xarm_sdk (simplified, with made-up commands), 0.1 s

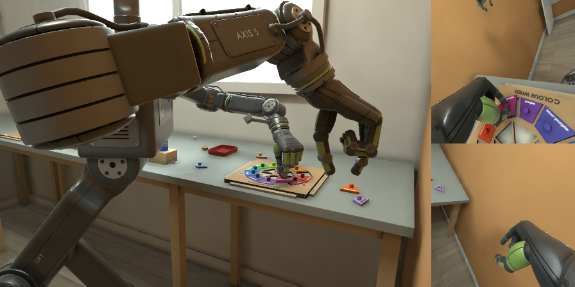R 427 -309 222, 1 0 -100, 100 0 1, 13, tips 15 27 124, 15 67 125, 7 44 74, -10 40 66, -22 39 60. L 434 177 45, 1 -9 -100, -31 95 -9, 2, tips 16 -34 125, 16 -56 126, 6 -45 63, -10 -43 56, -22 -42 51. Base. Camera 239 -786 372, -2 97 -23, 100 2 0
right.set_servo_cartesian([426.5, -309.2, 221.6, 179.5, 0.1, 90.2])
right.set_gripper_position(116)
right.move_thumb(15.0, 27.1, 124.1)
right.move_index(15.4, 66.7, 125.5)
right.move_middle(6.7, 43.9, 74.2)
right.move_ring(-9.8, 40.4, 65.7)
right.move_little(-21.7, 38.5, 59.6)
left.set_servo_cartesian([433.8, 177.0, 45.3, -174.9, -1.3, -162.0])
left.set_gripper_position(14)
left.move_thumb(15.5, -33.8, 124.6)
left.move_index(16.0, -55.8, 125.9)
left.move_middle(6.2, -44.9, 62.6)
left.move_ring(-10.3, -43.1, 55.7)
left.move_little(-21.9, -42.0, 51.0)
base.move(0.0, 0.0, 0.0)

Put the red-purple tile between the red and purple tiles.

right.set_servo_cartesian([426.6, -309.3, 221.5, 179.5, 0.1, 90.2])
right.set_gripper_position(114)
right.move_thumb(15.2, 27.0, 124.1)
right.move_index(15.2, 66.3, 125.1)
right.move_middle(6.6, 44.0, 74.3)
right.move_ring(-9.8, 40.4, 65.5)
right.move_little(-21.3, 38.4, 59.1)
left.set_servo_cartesian([433.5, 178.6, 39.3, -174.7, -1.3, -162.0])
left.set_gripper_position(0)
left.move_thumb(16.9, -43.0, 122.2)
left.move_index(17.1, -47.3, 123.1)
left.move_middle(6.1, -44.8, 63.1)
left.move_ring(-10.6, -42.6, 55.9)
left.move_little(-21.5, -42.0, 51.2)
